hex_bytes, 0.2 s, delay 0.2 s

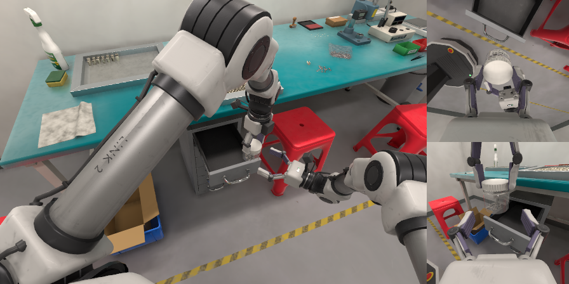R 177 597 454, -84 0 54, 54 0 84, 90. L 134 545 478, 0 100 0, 76 0 65, 56. Camera 1327, 0 74 67, 100 0 0

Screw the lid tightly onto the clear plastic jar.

80F7F17FE80080080010181780D80D800800800841
